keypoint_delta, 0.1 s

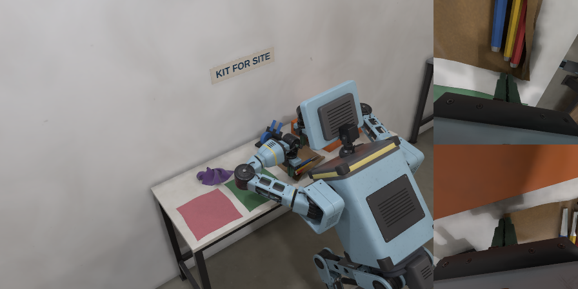R 357 1186 1644, 0 100 -1, 53 -1 -85, 2. L 238 1191 1386, -1 100 1, 51 1 -86, 2. Base. Camera 1213, -7 56 82, 99 13 0

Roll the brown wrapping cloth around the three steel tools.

R500500500502500497498500504 L501506500502500496498500504
